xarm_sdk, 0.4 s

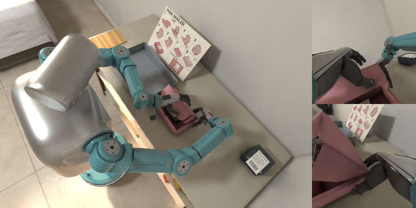R 575 -266 872, -41 34 -85, 76 64 -11, 87, tips 15 -4 125, 21 97 126, 4 97 125. L 493 -211 1005, 48 -52 -71, -82 3 -58, 63, tips 16 -7 124, 22 -86 126, 4 -85 126. Base. Camera 114 -394 1767, 32 32 -89, 81 -57 9
right.set_servo_cartesian([575.1, -266.0, 872.4, -172.8, -31.3, 126.3])
right.set_gripper_position(766)
right.move_thumb(14.7, -4.3, 124.5)
right.move_index(21.1, 97.3, 125.6)
right.move_middle(3.9, 97.1, 125.4)
left.set_servo_cartesian([493.1, -210.8, 1004.7, -140.7, -24.3, -110.8])
left.set_gripper_position(558)
left.move_thumb(15.5, -7.5, 124.4)
left.move_index(21.6, -85.7, 125.8)
left.move_middle(3.5, -85.3, 125.7)
base.move(0.0, 0.0, 0.0)

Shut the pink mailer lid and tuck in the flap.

right.set_servo_cartesian([575.3, -266.2, 872.4, -172.8, -31.3, 126.3])
right.set_gripper_position(762)
right.move_thumb(14.8, -4.2, 124.6)
right.move_index(21.4, 96.9, 125.9)
right.move_middle(4.0, 97.0, 125.2)
left.set_servo_cartesian([494.5, -211.1, 998.0, -144.4, -25.3, -109.4])
left.set_gripper_position(575)
left.move_thumb(13.5, -6.1, 124.4)
left.move_index(21.6, -85.8, 125.8)
left.move_middle(3.6, -85.4, 125.7)
